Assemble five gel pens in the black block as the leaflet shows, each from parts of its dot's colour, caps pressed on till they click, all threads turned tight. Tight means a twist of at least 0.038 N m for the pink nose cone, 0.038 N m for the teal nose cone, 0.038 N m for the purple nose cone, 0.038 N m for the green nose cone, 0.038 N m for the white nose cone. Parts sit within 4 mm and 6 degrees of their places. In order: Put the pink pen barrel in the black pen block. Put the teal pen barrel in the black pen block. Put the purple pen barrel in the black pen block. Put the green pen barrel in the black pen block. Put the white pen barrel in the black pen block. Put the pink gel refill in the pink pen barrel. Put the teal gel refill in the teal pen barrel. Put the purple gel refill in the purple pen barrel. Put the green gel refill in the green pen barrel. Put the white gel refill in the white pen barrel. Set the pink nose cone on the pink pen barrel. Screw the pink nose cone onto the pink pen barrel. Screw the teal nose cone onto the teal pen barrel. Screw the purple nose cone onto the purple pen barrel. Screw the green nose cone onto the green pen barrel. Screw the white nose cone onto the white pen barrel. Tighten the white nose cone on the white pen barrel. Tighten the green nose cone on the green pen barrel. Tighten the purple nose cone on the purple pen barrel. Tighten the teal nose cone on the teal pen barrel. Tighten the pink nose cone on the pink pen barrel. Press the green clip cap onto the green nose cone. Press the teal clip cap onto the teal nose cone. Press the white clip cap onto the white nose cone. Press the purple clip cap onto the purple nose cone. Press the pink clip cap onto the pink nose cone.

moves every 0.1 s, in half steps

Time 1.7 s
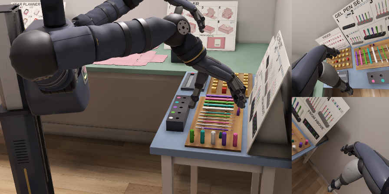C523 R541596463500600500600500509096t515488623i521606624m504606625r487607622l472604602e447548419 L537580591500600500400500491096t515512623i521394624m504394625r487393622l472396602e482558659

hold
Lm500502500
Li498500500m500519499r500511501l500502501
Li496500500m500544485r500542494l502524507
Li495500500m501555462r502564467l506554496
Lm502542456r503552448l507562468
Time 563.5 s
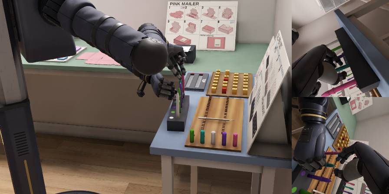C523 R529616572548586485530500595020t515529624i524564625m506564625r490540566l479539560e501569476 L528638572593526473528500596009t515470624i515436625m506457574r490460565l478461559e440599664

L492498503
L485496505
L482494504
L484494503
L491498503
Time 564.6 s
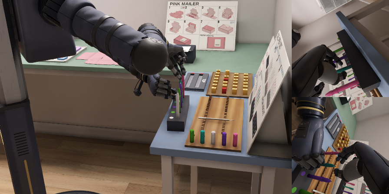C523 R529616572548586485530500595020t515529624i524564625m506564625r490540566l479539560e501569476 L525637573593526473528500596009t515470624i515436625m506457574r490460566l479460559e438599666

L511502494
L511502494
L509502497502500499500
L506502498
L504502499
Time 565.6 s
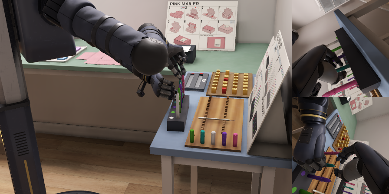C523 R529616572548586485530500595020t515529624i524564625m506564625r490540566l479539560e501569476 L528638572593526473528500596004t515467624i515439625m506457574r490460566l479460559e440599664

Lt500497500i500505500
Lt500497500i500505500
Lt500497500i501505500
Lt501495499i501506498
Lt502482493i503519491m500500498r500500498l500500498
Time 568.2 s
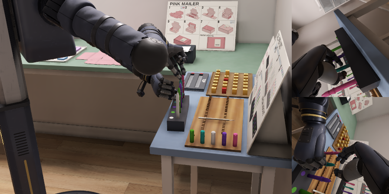C523 R529616572548586485530500595020t515529624i524564625m506564625r490540566l479539560e501569476 L528638572593526473528500596009t515470624i515437625m506456568r490459561l478459554e440599664

Li500499500m500502505r500500502l501502503
Lr500500502l501501503
Lm500501504r500500502l500500502
Lr500500502l500500502
Lm500499502r500500502l500500502
L498500501r500500502
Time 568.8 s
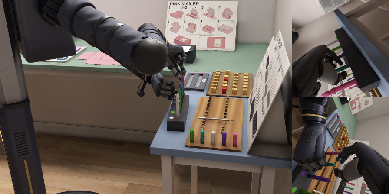C523 R529616572548586485530500595020t515529624i524564625m506564625r490540566l479539560e501569476 L528638572593526473528500596008t515470624i515436625m507457573r490460565l479461559e440599664

L492498503r500500502
L485496505
L482494504
L484494503
L491498503
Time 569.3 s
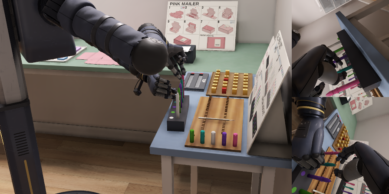C523 R529616572548586485530500595020t515529624i524564625m506564625r490540566l479539560e501569476 L525637573593526473528500596008t515470624i515436625m507457574r490460566l479461559e439599666

hold
hold
hold
L502500499
L506500498
L508500497
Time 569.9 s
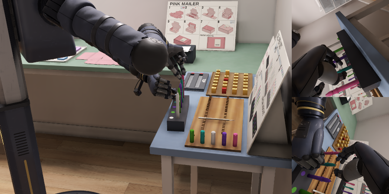C523 R529616572548586485530500595020t515529624i524564625m506564625r490540566l479539560e501569476 L525637573593526473528500596008t515470624i515436625m507457574r490460566l479461559e439599666

L510502499
L510502499
L510502499
L508502497
L508502497
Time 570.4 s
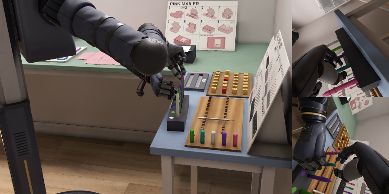C523 R529616572548586485530500595020t515529624i524564625m506564625r490540566l479539560e501569476 L528638572593526473528500596008t515470624i515436625m507457574r490460566l479461559e440599664

L506502498
L504500499499498498500
hold
L498500501500500500500
hold
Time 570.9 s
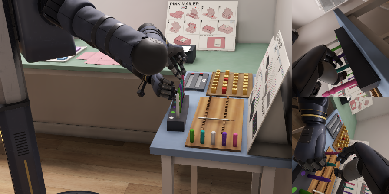C523 R529616572548586485530500595020t515529624i524564625m506564625r490540566l479539560e501569476 L529638572593526473528500596008t515470624i515436625m507457574r490460566l479461559e440600663

Lt500497500i500504500
hold
Lt500497500
Lt500497500i500504500
Li500504500
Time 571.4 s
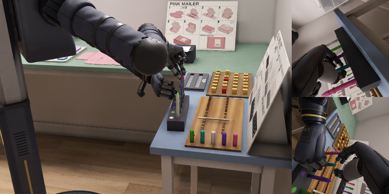C523 R529616572548586485530500595020t515529624i524564625m506564625r490540566l479539560e501569476 L529638572593526473528500596002t515466624i516441625m507457574r490460566l479461559e440599664

Lt500497500i501504500
Lt500497500i500501500
Lt501489497i502512496m500500499r500500499l500500499
Lt503477490i505524488m500500497r500500497l500500498
Lt504468484i507533481l501500497
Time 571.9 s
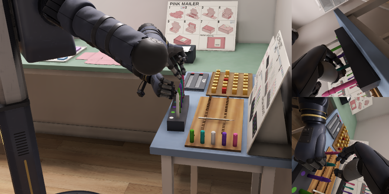C523 R529616572548586485530500595020t515529624i524564625m506564625r490540566l479539560e501569476 L529638572593526473528500596000t515464624i516444625m507457572r490460564l479461558e440599664

Lm500500497r500500497
Lt504468484i507532482m500500497r500500497l501499497
L498500501m500500497r500500497
Lm500500497r500500497l500500498
L498500501m500500497r500500497l500500498
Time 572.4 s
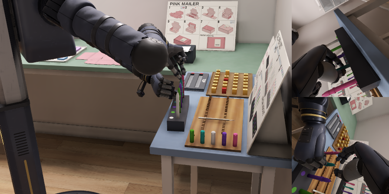C523 R529616572548586485530500595020t515529624i524564625m506564625r490540566l479539560e501569476 L528638572593526473528500596000t515463623i516444625m507457568r490460560l479460554e440600664

hold
Lm500500497r500499497l500499498
hold
hold
R499500496500466500500 Lm500499498r499499499l500499499
R498502494498432501500
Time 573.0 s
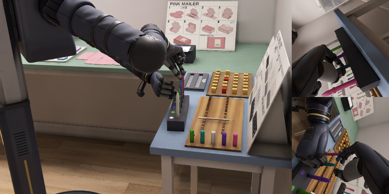C523 R528617572550586493513501599020t515529624i523564625m506564625r490540566l479539560e499566474 L528638572593526473528500596000t515463623i516444625m507456564r490459557l478459551e440600664

R501500489500428500500e477440457
R504498492503440501500 Lm500499499r500498499
R505496496503448501500
R503498497500448500500
R504500494500448500500
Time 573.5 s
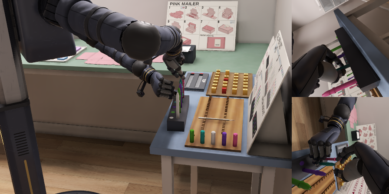C523 R529616571546587520459501591020t515529624i523564625m506564625r490540566l479539560e496556467 L528638572593526473528500596000t515463623i516444625m507455563r490457556l478459551e440600664

R505500496500448500500
R503498497500446500500
R504498499501440502500e515526520
R506500498501424502500
R508502497500410500500 L500500500
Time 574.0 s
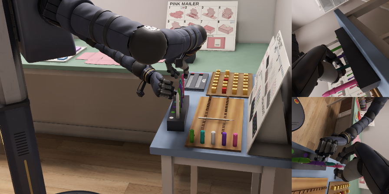C523 R529616571526587543414500551020t515529624i523564625m506564625r490540566l479539560e500560472 L528638572593526473528500596000t515463623i516444625m507455562r490457556l478459551e440600664

R508500499500404500500
R506502500500416500500
R503512501498452501500
R500520500
R499524498
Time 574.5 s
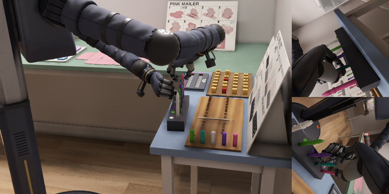C523 R530619571502587550400500505020t515529624i523564625m506564625r490540566l479539560e509566486 L528638572593526473528500596000t515463623i516444625m507455562r490457556l478459551e440600664

R499524498
R500518500
R501510502t500505500i500495500m500495500
R500504500
Rt500505500i500495500m500495500
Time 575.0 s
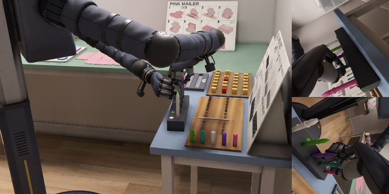C523 R530623571502587550400500505011t515533624i524560626m506560625r490540566l479539560e509568487 L528638572593526473528500596000t515463623i516444625m507455562r490457556l478459551e440600664

Rt500505500i500494500m500495500
Rt500504500i500495500m500495500
Rt500504500i500494500m500495500
Rt500500499i500499499m500495500
Rt500503499i499497499m500499499
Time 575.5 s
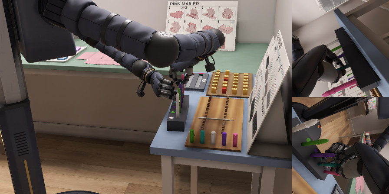C523 R530622571502587550400500505005t515535625i524556626m506554626r490540566l479539560e509568487 L528638572593526473528500596000t515463623i516444625m507455562r490457556l478459551e440600664

Rt501512496i499494497m500496497r500500499l500500498
Rt502520493i498490497m499494496r500500497
R498500501500504500500t502520492i498490496m499493496l501500497
R496500501500520500500t503519493i497490496m499492496r500500497
R496500501500538500500t504517494r500500497l501501497
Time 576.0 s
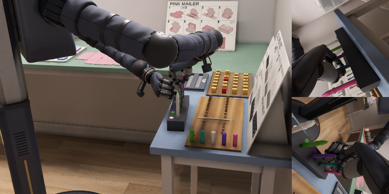C523 R529623571508587549401500516000t513539624i524555625m506554625r490540562l479539557e508567485 L528638572593526473528500596000t515463623i516445625m507455562r490457556l478459551e440600664

R494500500502556499500t505517494i497489496e469482447
R494500502502568499500t505519493m500492496r500500497l500500498
R492500503500574500500t504520492r500500497l500500498
R492500503500572500500l500500498
R495502504502566499500t505520492m499491495r499501498l500501498
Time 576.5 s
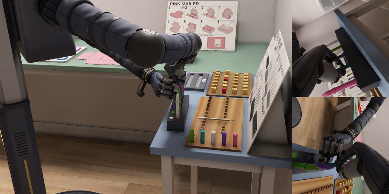C523 R529623571536587534430501572000t511539624i523552625m506555625r491540558l479540553e499562471 L528638572593526473528500596000t515463623i516445625m507455562r490457556l478459551e440600664

R498500505502562499500
R498500505500558500500
R498500505502554499500t508520492i498493497r500501499l500501499
R498500505502552499500e490518497
R498500505500554500500e491542503
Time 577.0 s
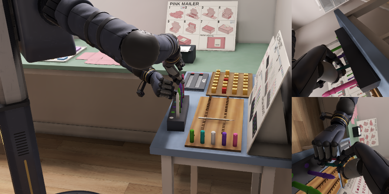C523 R528623571548587512476500597000t510539623i523552625m505554624r490542557l478542552e495561468 L528638572593526473528500596000t515463624i516445625m507455562r490457556l478459551e440599664

R500500506499560498500t510520492r500501499l500500499e492560513
R502500506499568498500
R505500507499572498500t510519492
R504500505499556498500t504509498i499497499m500495498
R504500501499526498500t499499500i500501500m500499500r500499501l500500501
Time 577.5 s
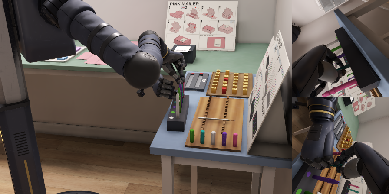C523 R528623572547587486529500596000t510539624i523551625m505557626r490542556l478542551e495577475 L528638572593526473528500596000t515464624i516445625m507455562r490457556l478459551e440599664

R502500499499508498500t499498500i500502500m500500499
Rt500497500i500504500m500501499
Rt500497499i500505500m500503499
Rt502493500i501511501m500507500r500500502l500500501
Rt504494501i501512501l501497503
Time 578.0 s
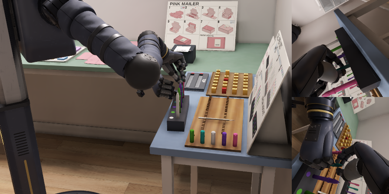C523 R529623572547587485531500595013t510532623i524559625m505562625r490541558l478541552e495579476 L528638572593526473528500596000t515463624i516445625m507455562r490457556l478459551e440599664

Ri500510501m501504501r500499506l501499503
Rt503498500i500503500r500500504l501498504
Rt502499500r500500503l501498503
Ri500498500r500500502l501499503
Rr500500502
Rr500500502
Rr500500502l500500501
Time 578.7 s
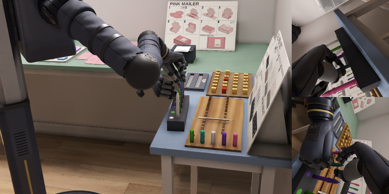C523 R529623572547587485531500595020t515529624i524564625m506564626r490541565l479539558e496579476 L528638572593526473528500596000t515463624i516445625m507455562r490457556l478459551e440600664

Rl500500501
R499500498500474500500l500500501
R498500494498434501500
R501498491500422500500
R503498490503434501500
